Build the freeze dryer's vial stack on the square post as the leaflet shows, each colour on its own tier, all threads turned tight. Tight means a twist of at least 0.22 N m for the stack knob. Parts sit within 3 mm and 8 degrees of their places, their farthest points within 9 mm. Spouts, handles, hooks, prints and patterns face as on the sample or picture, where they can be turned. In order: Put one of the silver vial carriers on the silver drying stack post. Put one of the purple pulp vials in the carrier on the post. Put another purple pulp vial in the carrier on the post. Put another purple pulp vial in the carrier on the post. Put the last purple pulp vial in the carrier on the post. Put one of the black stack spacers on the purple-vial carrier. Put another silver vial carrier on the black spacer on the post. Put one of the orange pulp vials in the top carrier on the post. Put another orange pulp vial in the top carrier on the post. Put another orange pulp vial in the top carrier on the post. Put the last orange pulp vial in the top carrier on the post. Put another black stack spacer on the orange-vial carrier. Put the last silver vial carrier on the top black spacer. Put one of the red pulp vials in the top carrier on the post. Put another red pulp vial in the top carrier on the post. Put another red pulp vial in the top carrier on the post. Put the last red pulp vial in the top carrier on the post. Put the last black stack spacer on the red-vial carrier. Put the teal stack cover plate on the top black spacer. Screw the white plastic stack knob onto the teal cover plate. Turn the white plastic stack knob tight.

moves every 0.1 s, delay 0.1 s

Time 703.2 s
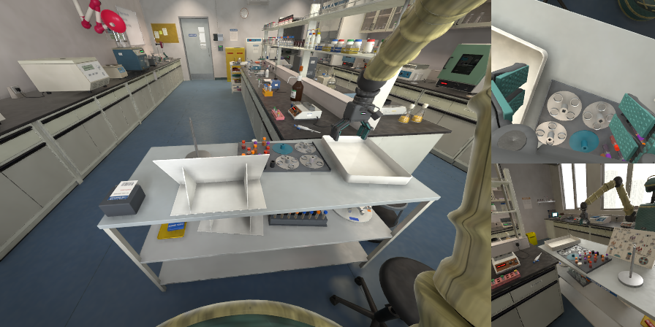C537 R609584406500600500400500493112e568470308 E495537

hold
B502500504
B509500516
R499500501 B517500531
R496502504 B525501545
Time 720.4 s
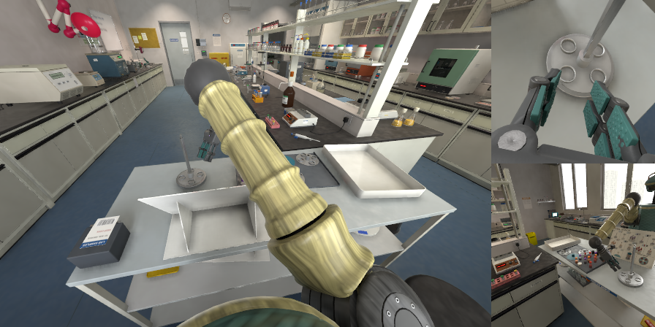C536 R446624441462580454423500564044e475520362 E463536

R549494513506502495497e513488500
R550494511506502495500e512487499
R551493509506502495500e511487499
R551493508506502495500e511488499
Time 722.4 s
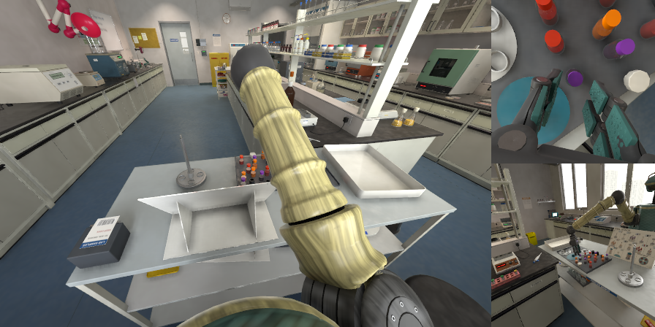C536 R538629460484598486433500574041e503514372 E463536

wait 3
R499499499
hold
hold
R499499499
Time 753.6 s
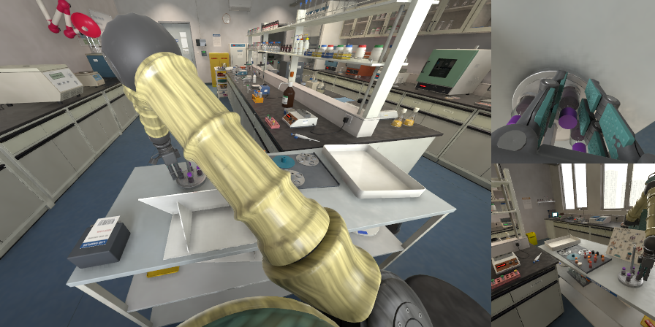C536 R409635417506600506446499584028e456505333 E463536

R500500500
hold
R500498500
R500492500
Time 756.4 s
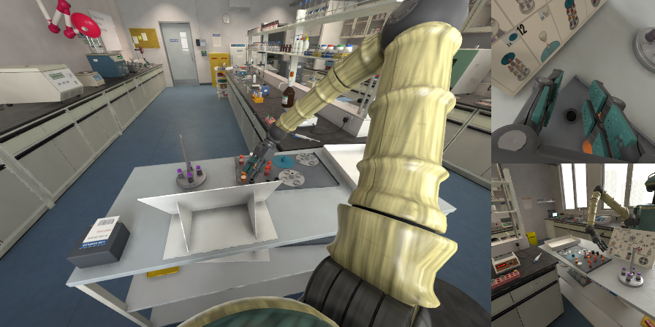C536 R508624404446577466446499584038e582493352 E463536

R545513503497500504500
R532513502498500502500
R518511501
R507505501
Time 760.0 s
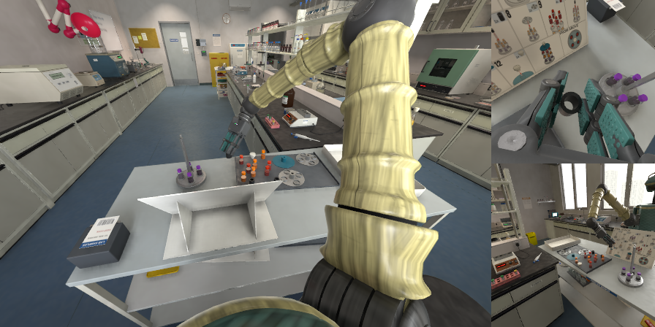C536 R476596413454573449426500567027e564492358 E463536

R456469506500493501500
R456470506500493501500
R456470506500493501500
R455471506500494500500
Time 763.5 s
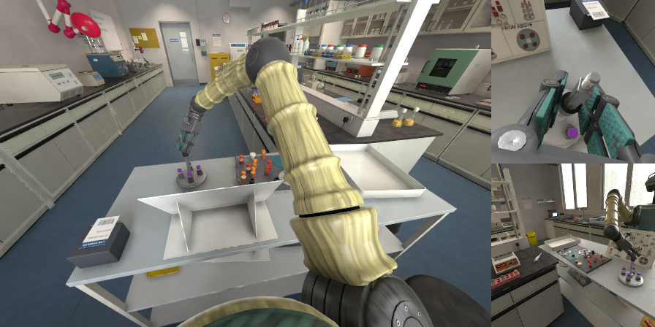C536 R424603422468573439411500546027e513511373 E463536

R500541500
R500539499
R500535499
R500523500
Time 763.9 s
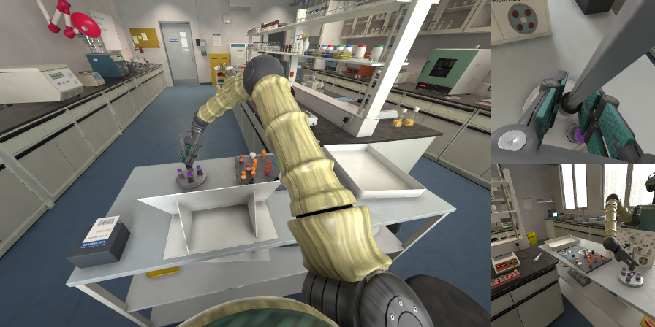C536 R424621422468572439411500546027e511520378 E463536

R500512500
R500504499
hold
hold
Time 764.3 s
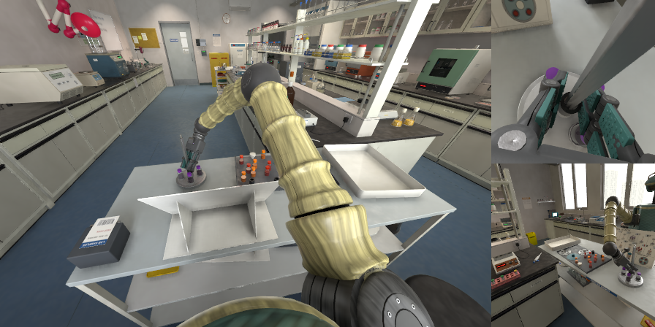C536 R424628422468572439411500546027e510524379 E463536

hold
R500501500500500500512
hold
hold
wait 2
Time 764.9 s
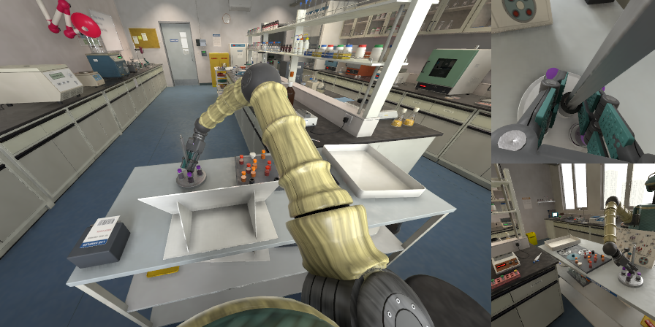C536 R424628422468572439411500546027e510524379 E463536

R499499499
R499495499
R500489500
R504483508
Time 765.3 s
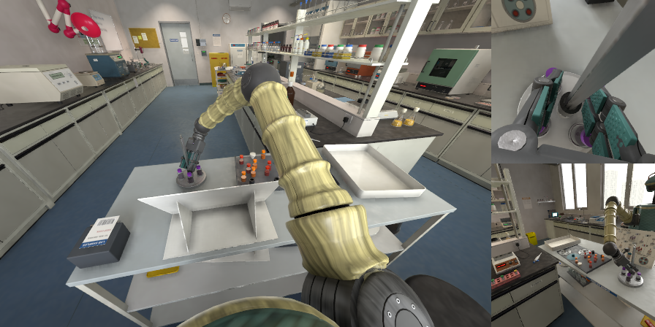C536 R424627422468572439411500546039e510523379 E463536

R510478519
R517478531
R521482539500501500500
R527487539
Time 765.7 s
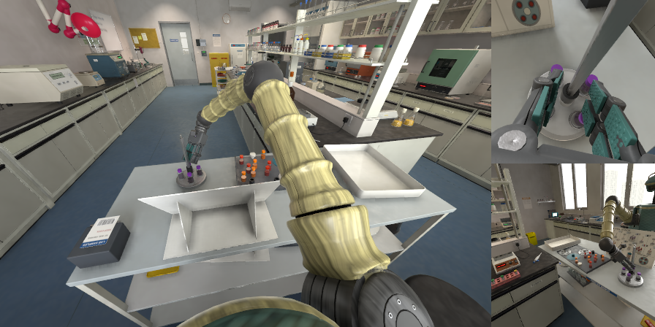C536 R429619430468573439411500546039e512523380 E463536

R536491533500501500500
R544493524500502500500
R549494514
R551496506500501500500
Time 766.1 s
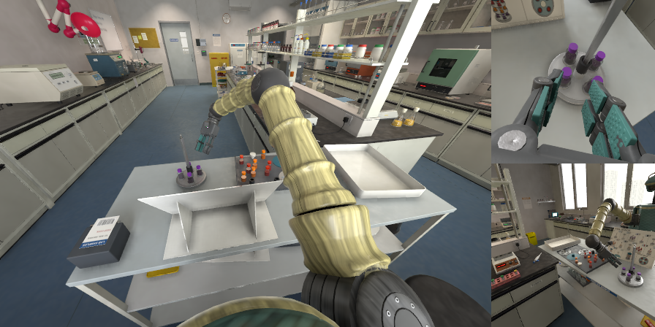C536 R444615444467572440413500548039e519527382 E463536

R552498501500501500500
R552499497500502500500
R552500494
R552500492500501500505
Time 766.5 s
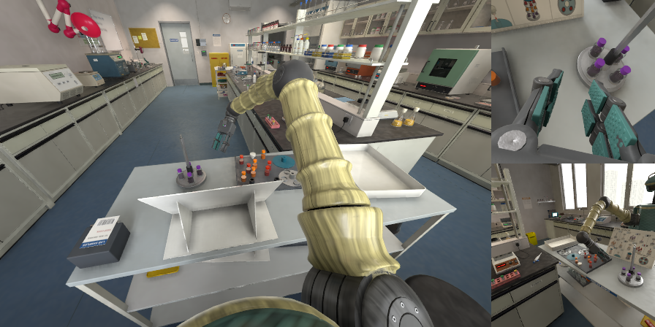C536 R467614445465572441414500551039e535521382 E463536

R551500491500501499500
R551500490500501499500e541490491
R551500490
R552501489500501500500
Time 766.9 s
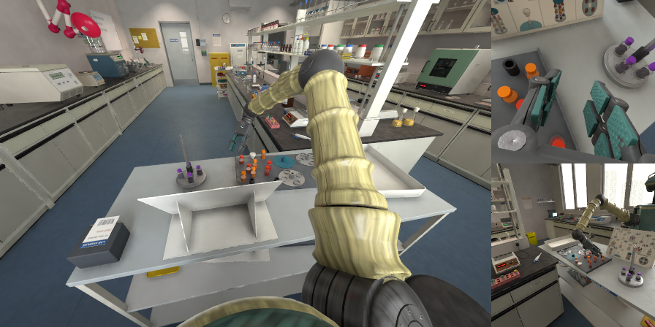C536 R489614441463572441415500553044e553516378 E463536

R551502489
R550502488500501499500
R550501488
R551502487500501499500
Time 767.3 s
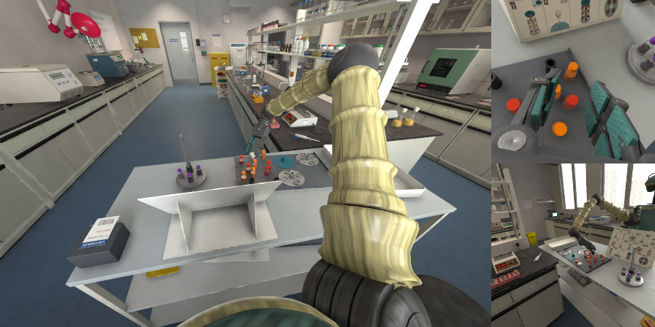C536 R512615436462572442416499554044e570513372 E463536

R551503486
R550503485500501500500e536498484
R549503485e535499484
R549506484500501499500e531500484
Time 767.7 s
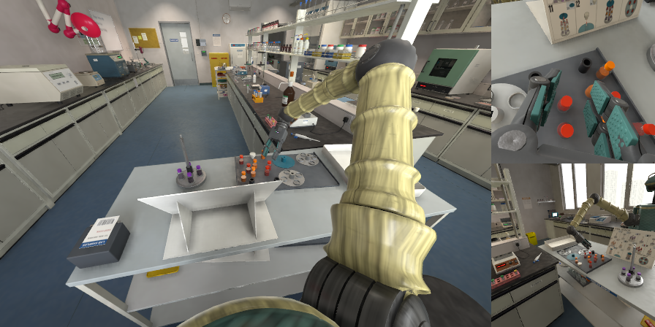C536 R534617430461572443417499556044e586511365 E463536

R549509485e528502485
R544515486499501499500
R538522488
R527524491
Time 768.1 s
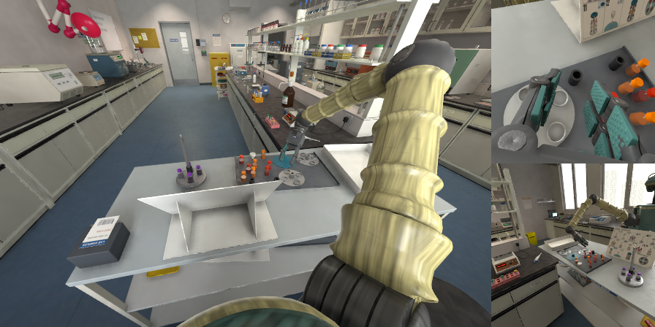C536 R555621424460572444418499558044e599512359 E463536

R514520495
R505513498
hold
hold
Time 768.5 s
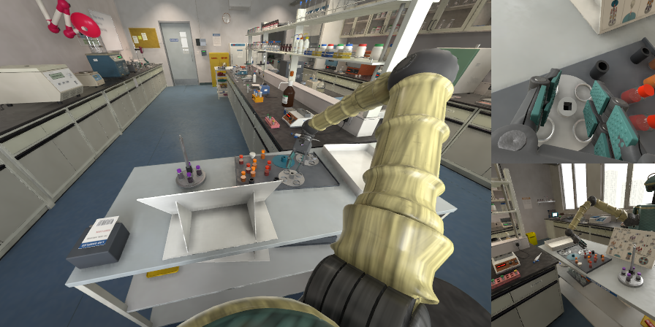C536 R562631421460572443418500558044e602516358 E463536

hold
hold
hold
R497498497
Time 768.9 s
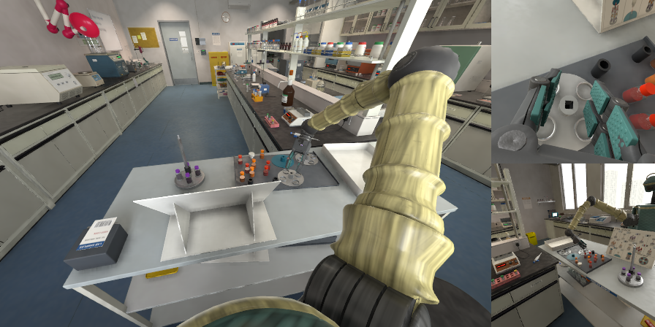C536 R560631419460572443418500558044e599514356 E463536

R496498497
R495499497
R496499497
hold
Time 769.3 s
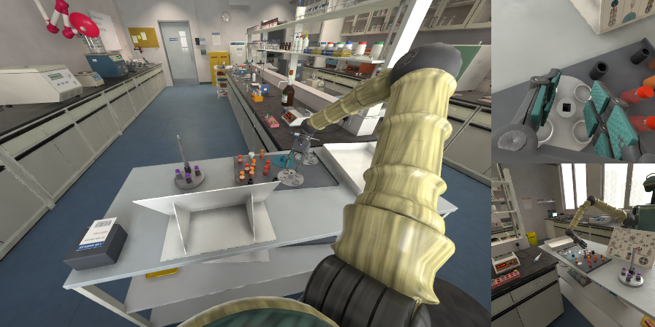C536 R559630419460572443418500558044e598513356 E463536

hold
hold
R501508501
R501513501
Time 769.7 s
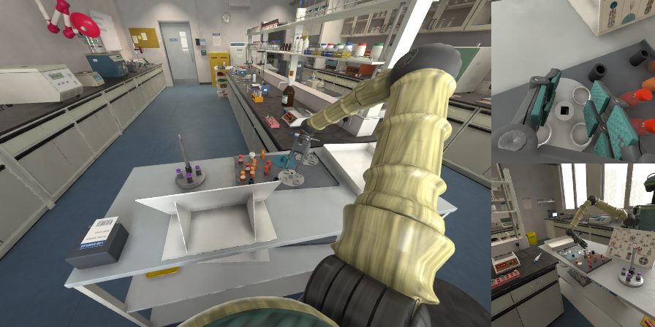C536 R560629419460572444418500558044e600514357 E463536

R502517501e506515506
R502518502
R502514501
R500507500
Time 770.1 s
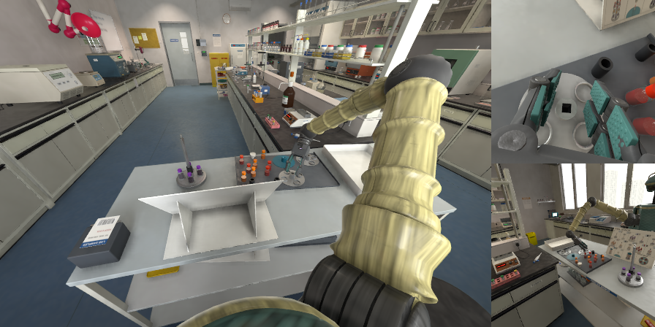C536 R562636421460572443418500558044e603519361 E463536

R498500498501500500500
hold
hold
R496498497500500499474
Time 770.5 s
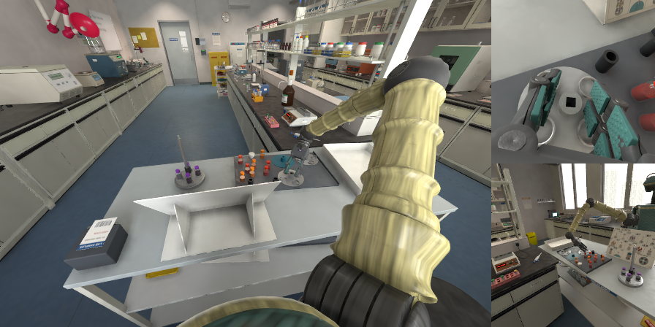C536 R560639419460572443418500558044e600519359 E463536

R496498497
hold
hold
R499498499
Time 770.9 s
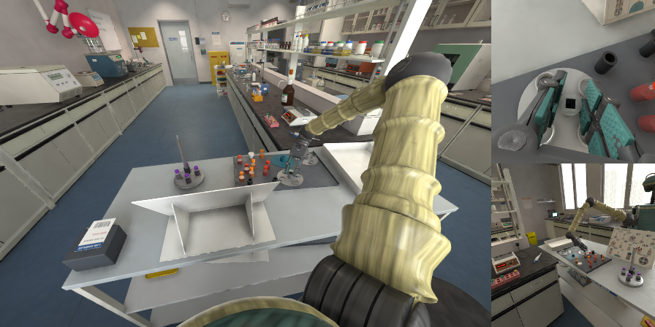C537 R558638418460572443418500558029e598517357 E463536

R499492499
R497484499
R489472500
R478463500e496490496
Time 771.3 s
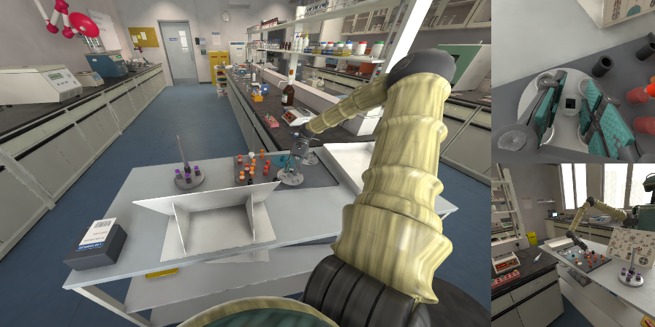C537 R558634418460572444418500558029e598515357 E463536

R467460499
R460462498
R455465499500501501500
R454468499
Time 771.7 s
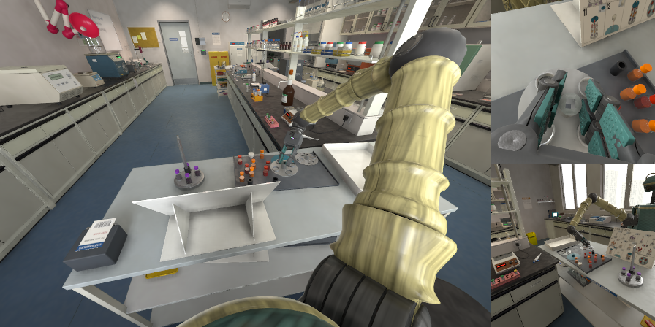C537 R545619418461573444418500558029e592506353 E463536

R454471499e484494504
R453473500e483495505
R453475501e481495505
R454476502e479493504
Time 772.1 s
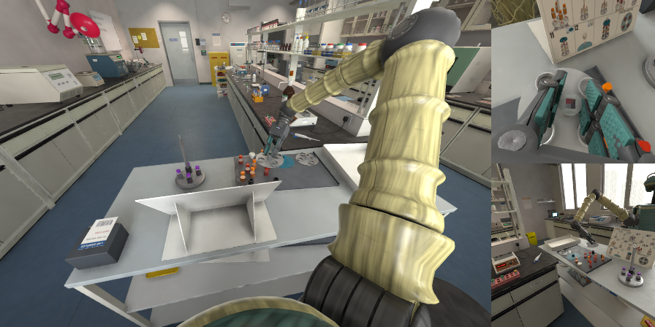C536 R526605419460573444419500558029e586499355 E463536

R457477503500501501500e477492503
R456476503e476490502
R453474500e475490501
R450473498500501500500e472489500
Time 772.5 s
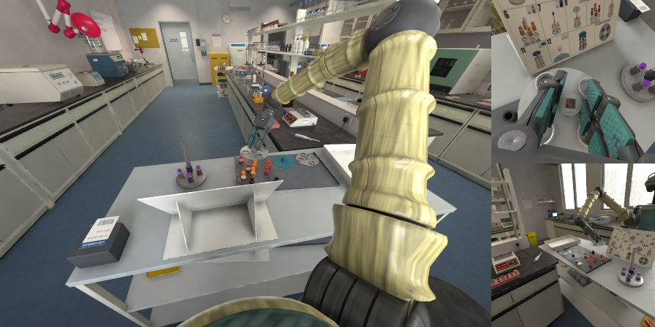C536 R507594421459572444419500559029e576495357 E463536

R450473497e471491500
R451472498500501500500e472492500
R452474500
R453475501
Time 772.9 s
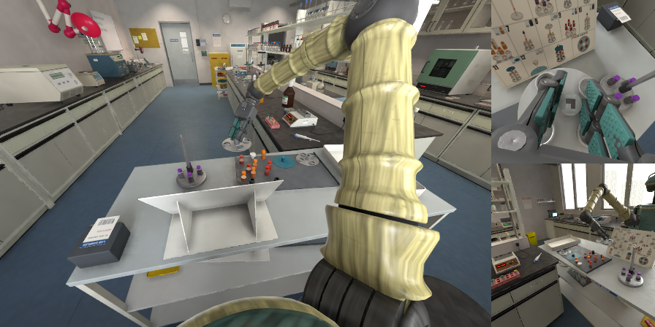C536 R486582421459573445419500559029e563491358 E463536

R451474500
R451473498
R451473498
R451475499500502501500
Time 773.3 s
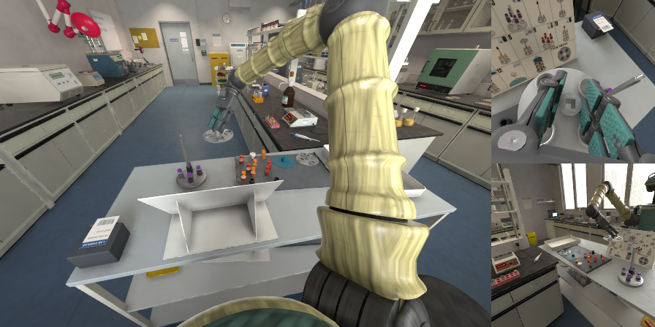C536 R465571421459573444420500559029e549488358 E463536

R451477500
R450480499
R448486499
R449495499
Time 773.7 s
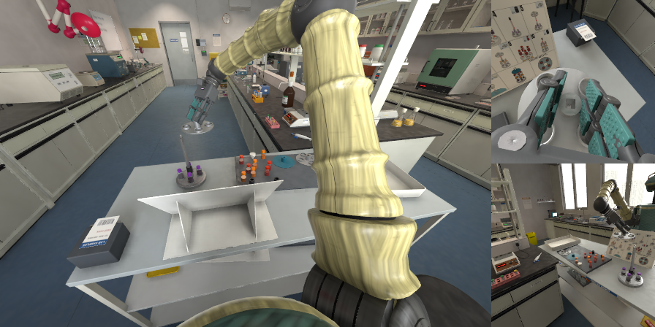C536 R443561421458572445420500561029e533488358 E463536

R458509499
R471520500
R485522500
R495518500
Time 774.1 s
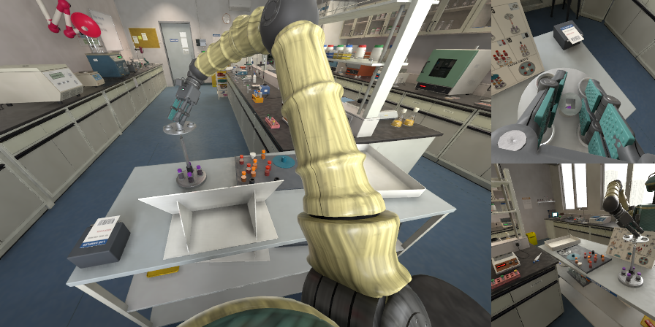C536 R425564421458572445420500560029e520492360 E463536

R500509500
R501502499
hold
hold
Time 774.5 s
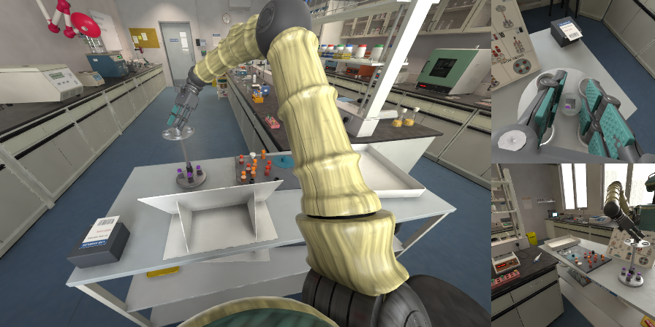C536 R423569421457572445421499561029e518494362 E463536

hold
hold
R501499500
R503500501
R503501501
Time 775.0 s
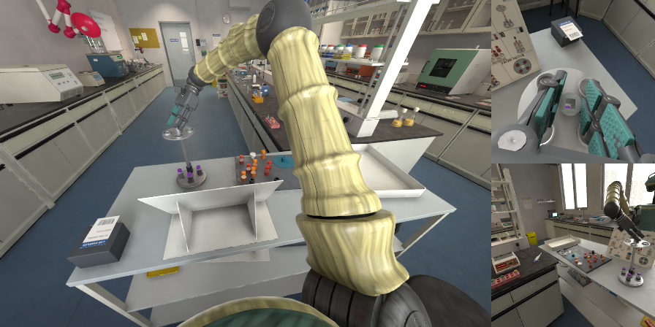C536 R423569421458572445421500561029e518494362 E463536

hold
hold
hold
R500502499
R500506500
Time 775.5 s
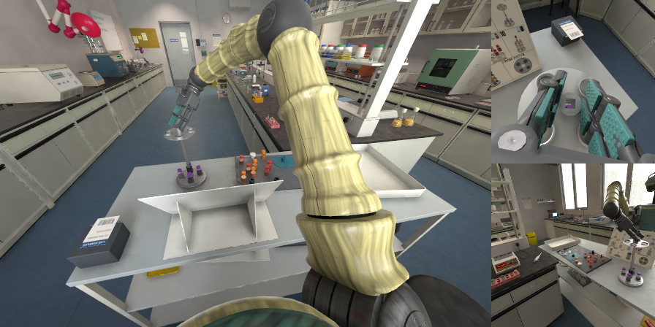C536 R424570422458572445421499561029e519494362 E463536

R500509500
R500510500
R500511499500500499500
R500511499
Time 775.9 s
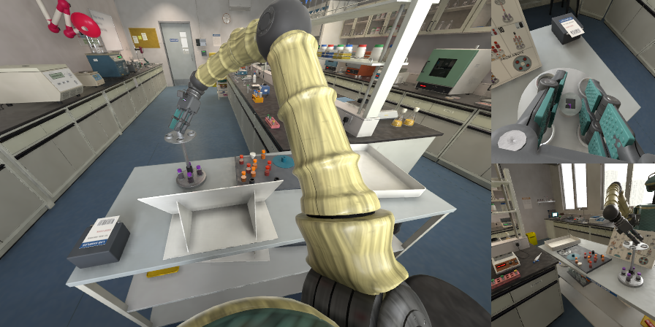C536 R424574422458572445421500561029e519495363 E463536

R499514499
R499518500
R500528500
R500536500
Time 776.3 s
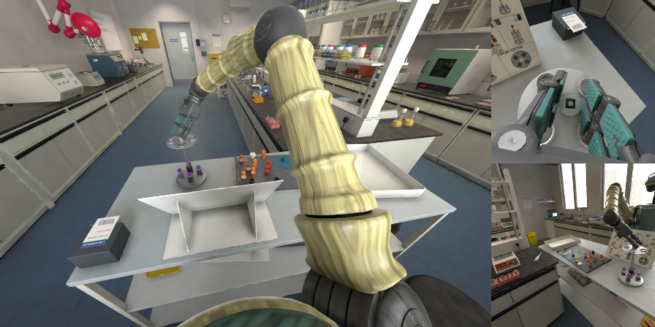C536 R424582422458572445421500561029e517498364 E463536

R500541499
R500541500
R500542499
R500541499
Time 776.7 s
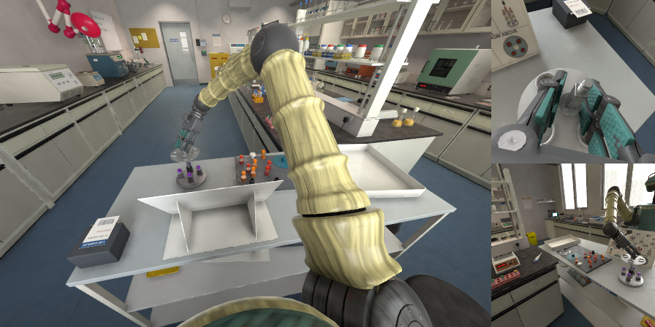C536 R424600422458572445420500561029e516504369 E463536

R500538500
R500534500
R500523500
R500512499
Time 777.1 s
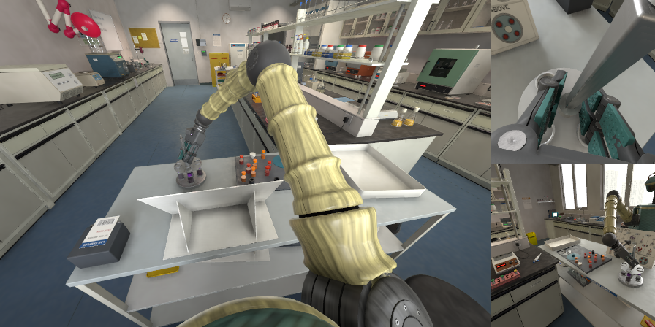C536 R424616422458572445420500561029e513512373 E463536

R500503499
hold
hold
R500500500500500500515
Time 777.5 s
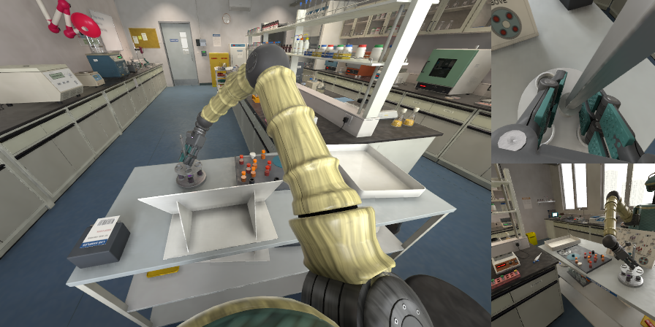C536 R424618422458572445421500561029e513513374 E463536

hold
hold
hold
R500499499
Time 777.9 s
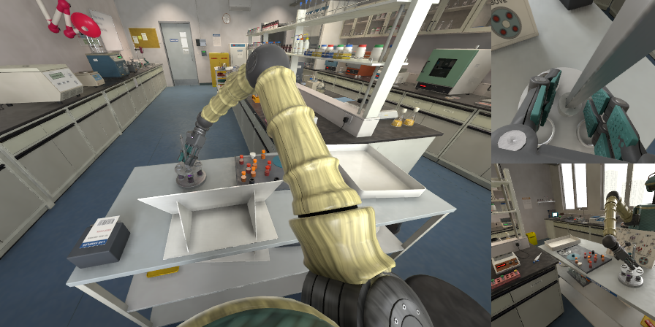C536 R424618422458572445421500561044e513513375 E463536

R500493500
R501487502
R508485510
R516488520502500499500
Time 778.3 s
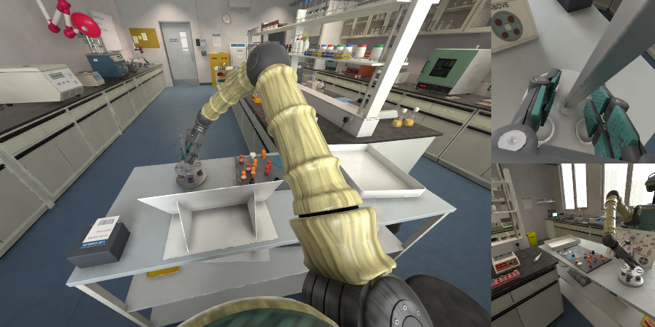C536 R425615423458572445421500561044e513512374 E463536

R524494531504500497500
R529501536505500496500
R535504535506500495500e510506506
R539504531507500495500
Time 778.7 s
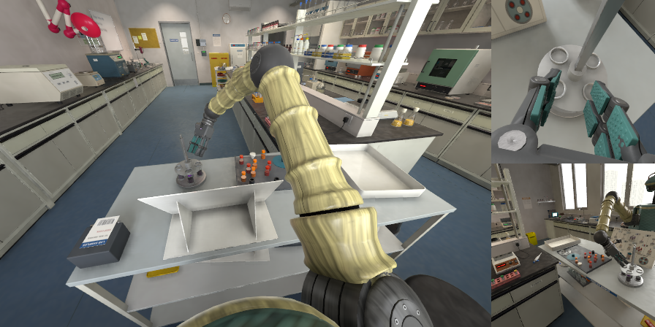C536 R436613436461577450421500561044e516513375 E463536

R545504524507500495500
R547504516507500494497
R549502510508500494500
R551501505508500494500
